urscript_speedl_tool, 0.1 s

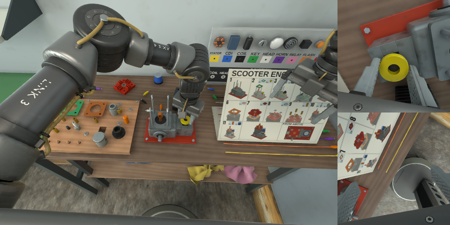R 358 341 287, 0 100 0, 62 0 -79, 110. L 72 539 383, 0 100 0, -84 0 54, 42. Base. Camera 608, 0 79 61, 100 0 0

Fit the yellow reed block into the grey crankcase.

speedl(in_tool([0.000, 0.000, 0.000, 0.00, 0.00, 0.00]), a=5) # right
rq_move(0) # right
speedl(in_tool([0.002, -0.002, 0.037, 0.00, 0.00, 0.00]), a=5) # left
rq_move(168) # left
set_base([0.000, 0.000, 0.00])
